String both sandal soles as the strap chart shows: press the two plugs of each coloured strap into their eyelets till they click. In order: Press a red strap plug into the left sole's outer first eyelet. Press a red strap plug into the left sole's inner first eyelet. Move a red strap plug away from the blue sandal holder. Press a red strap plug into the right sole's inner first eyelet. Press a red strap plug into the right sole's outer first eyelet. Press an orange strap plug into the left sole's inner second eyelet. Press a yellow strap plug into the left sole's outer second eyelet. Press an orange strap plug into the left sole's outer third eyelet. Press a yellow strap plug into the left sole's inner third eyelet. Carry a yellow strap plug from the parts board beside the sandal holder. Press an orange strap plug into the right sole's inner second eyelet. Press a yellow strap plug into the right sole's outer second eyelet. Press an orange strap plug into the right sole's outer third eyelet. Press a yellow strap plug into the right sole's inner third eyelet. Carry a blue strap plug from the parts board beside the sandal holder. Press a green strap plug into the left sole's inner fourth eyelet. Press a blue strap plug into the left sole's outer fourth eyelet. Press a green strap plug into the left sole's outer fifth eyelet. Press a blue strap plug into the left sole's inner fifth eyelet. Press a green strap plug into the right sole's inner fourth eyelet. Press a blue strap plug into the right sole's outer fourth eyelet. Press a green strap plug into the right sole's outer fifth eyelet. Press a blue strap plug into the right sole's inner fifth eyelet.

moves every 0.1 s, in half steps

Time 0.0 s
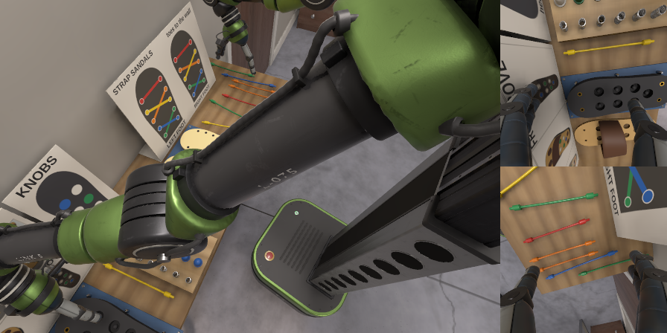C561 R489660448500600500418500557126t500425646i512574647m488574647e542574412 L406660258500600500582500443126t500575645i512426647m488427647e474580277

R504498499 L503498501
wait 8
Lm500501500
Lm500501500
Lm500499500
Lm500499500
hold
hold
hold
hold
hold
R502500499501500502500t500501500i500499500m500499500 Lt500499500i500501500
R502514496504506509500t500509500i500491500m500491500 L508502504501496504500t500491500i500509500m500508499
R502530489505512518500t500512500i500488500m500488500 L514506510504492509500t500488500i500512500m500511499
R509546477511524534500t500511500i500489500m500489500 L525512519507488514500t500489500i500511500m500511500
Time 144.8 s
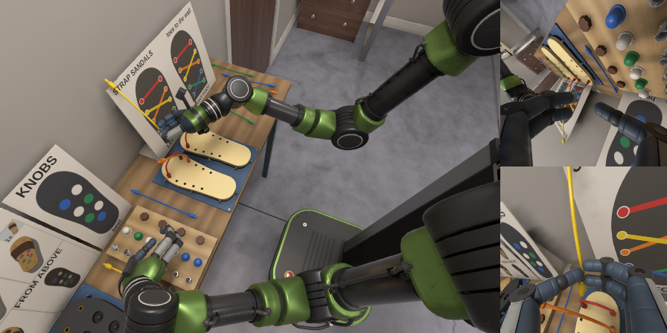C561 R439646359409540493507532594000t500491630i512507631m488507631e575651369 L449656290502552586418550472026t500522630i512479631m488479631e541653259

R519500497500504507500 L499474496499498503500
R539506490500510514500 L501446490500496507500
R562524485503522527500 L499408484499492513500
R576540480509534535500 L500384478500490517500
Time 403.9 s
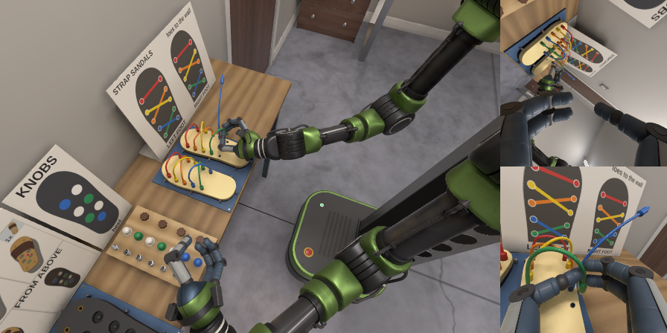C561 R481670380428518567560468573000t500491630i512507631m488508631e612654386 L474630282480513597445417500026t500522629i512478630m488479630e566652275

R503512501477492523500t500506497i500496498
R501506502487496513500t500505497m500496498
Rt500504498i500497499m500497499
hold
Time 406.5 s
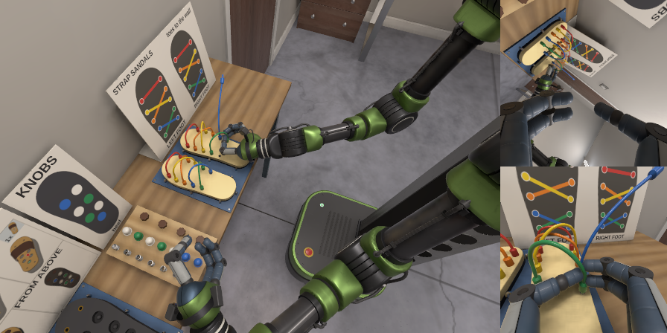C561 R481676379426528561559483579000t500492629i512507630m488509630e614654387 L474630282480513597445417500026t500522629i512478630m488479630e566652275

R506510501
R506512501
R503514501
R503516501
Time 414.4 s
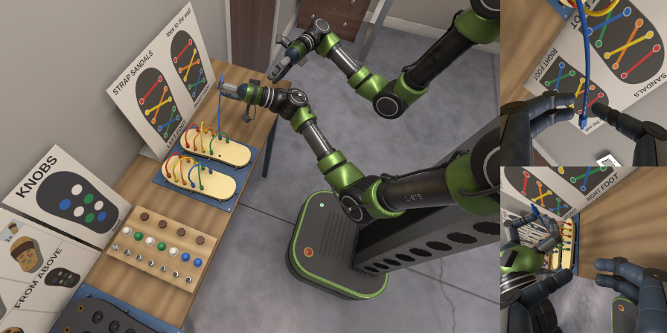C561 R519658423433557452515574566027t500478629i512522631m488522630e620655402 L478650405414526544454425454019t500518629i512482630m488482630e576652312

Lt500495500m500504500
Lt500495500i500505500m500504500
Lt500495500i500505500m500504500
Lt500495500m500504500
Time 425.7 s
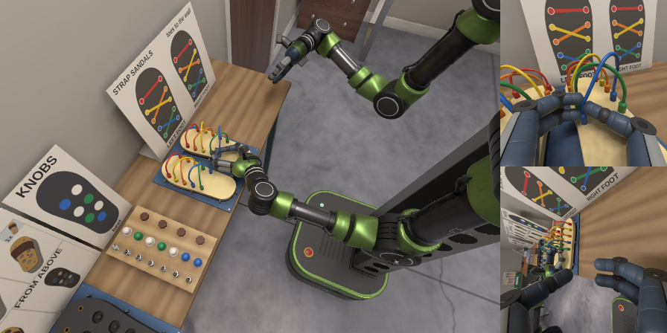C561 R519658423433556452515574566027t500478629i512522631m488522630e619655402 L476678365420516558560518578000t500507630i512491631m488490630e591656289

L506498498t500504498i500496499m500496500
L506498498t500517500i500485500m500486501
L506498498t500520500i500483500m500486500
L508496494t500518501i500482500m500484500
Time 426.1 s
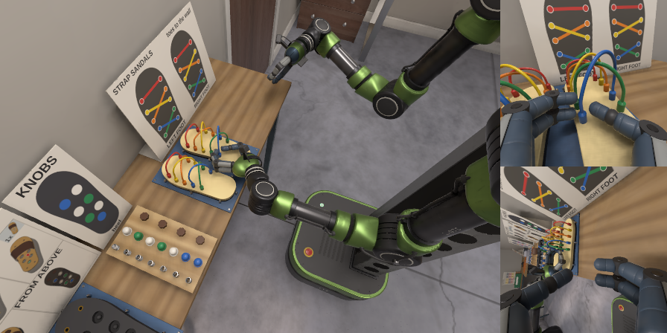C561 R519658423433557452515574566027t500478629i512522631m488522630e619655402 L477678365420518558560518578022t500520630i512481631m488481631e591656288

L513494491i500490500m500491500
L522494483i500496500m500495500
L530492477t500501500
L542486469i500501500
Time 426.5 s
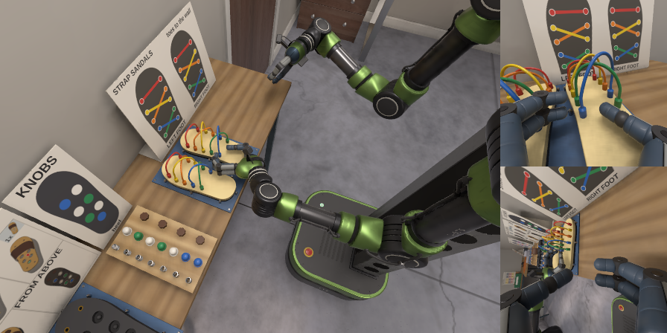C561 R519658423433557452515574566027t500478629i512522631m488522630e620655402 L480677362420517558560518578040t500529630i512471631m488472631e595656287

L547476466
L547456466496502493500
L538436470490502485500
L530422477484504477500
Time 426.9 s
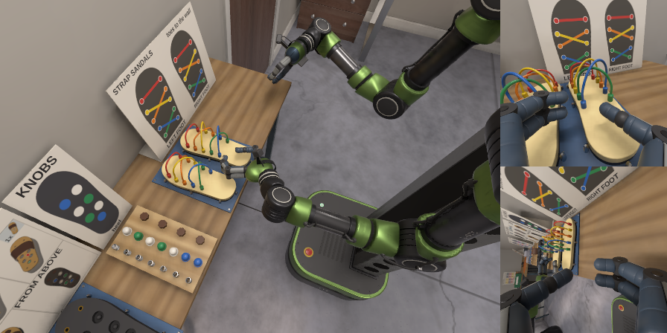C561 R519658423433556452515574566027t500478629i512522631m488522630e619655402 L487671357421521558561517577040t500529630i512472631m488472631e603655285

L525420483482502473500
L520426487480500475500
L515436490483498478500
L512450492486498483500
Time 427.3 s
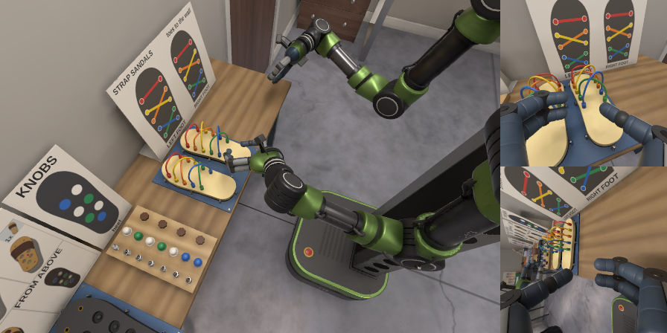C561 R519658423433557452515574566027t500478629i512522631m488522630e619655402 L491659354426539555564516575040t500529630i512472631m488472631e601655286

L510464493489498488500
L507478496
hold
hold
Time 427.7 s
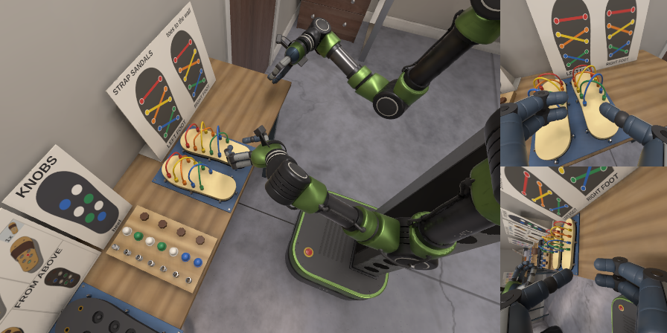C561 R519658423433557452515574566027t500478629i512522631m488522630e619655402 L492654354428545552564516575040t500529630i512472631m488472631e598655286

hold
hold
hold
hold
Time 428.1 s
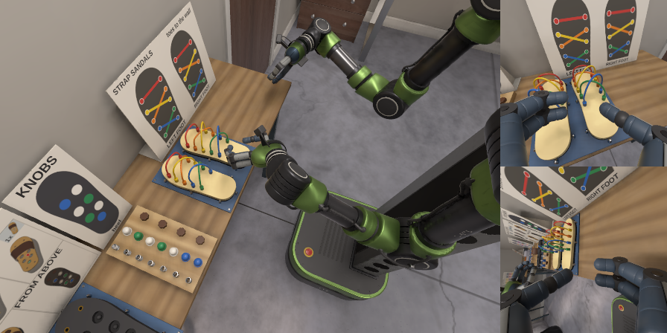C561 R519658423433557452515574566027t500478629i512522631m488522630e619655402 L492654354428545552564516575040t500529630i512472631m488472631e598655286

hold
hold
hold
hold
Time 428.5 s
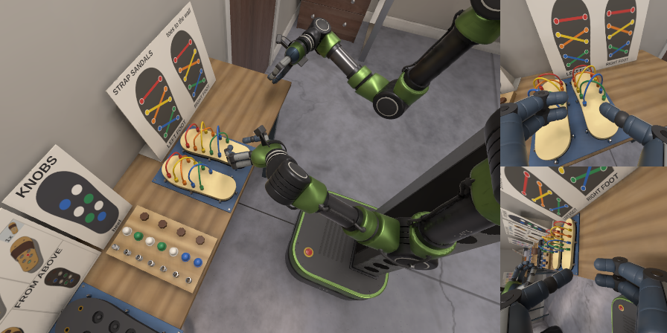C561 R519658423433557452515574566027t500478629i512522631m488522630e619655402 L492654354428545552564516575040t500529630i512472631m488472631e598655286

done
